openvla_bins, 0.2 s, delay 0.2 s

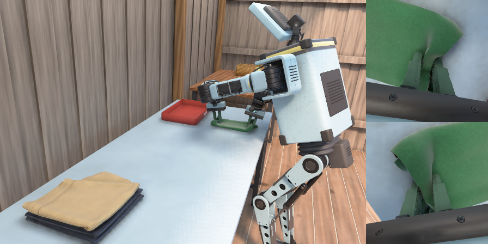R 406 28 1786, -21 89 39, -91 -33 26, 17. L 219 -4 1856, 15 95 26, -91 3 41, 18. Base. Camera 636, 4 -94 -34

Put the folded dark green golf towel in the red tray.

127 128 128 129 128 129 15 129 128 128 129 128 127 16 128 128 128
